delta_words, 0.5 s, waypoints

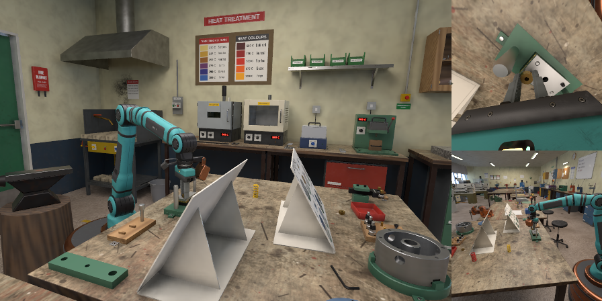R -168 374 1059, 0 100 0, -53 0 85, 24. Base. Camera 445, 0 17 99, 100 -2 0

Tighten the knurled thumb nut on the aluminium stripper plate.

R left 1 cw 72 close 24 B500500500
